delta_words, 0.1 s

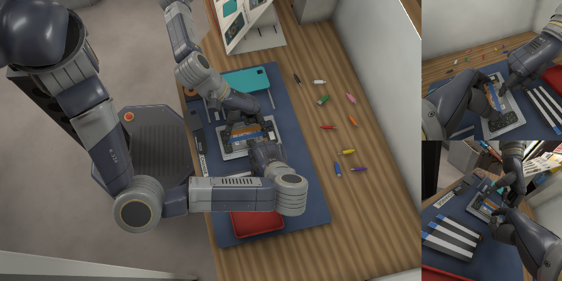R 95 892 287, -2 100 9, -17 -9 98, 0, tips 33 78 95, 29 111 121, 5 40 64, -10 38 58, -22 37 54. L 66 869 369, 9 88 -46, -98 -1 -21, 65, tips 15 9 124, 15 -99 126, 6 -44 74, -10 -40 66, -22 -39 59. Base. Camera 920, -3 93 37, 100 4 0

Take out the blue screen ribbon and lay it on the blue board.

R down 7 tipnear 2t500500501i499494502m500500501r500500500l500499501 L down 1 tipaway 0 open 1t500500500i500498499m500500500r500500499l501500500 B500500500
